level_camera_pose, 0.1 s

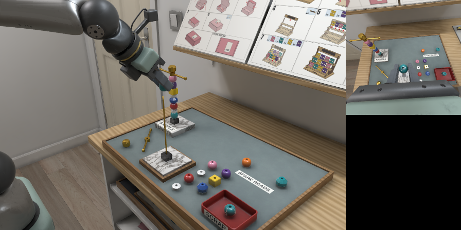R -33 260 699, 51 77 39, 61 -1 -79, 25. Camera 525, -2 44 90, 100 4 0
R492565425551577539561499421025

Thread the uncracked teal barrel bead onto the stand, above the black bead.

R491567426551577540562500421000
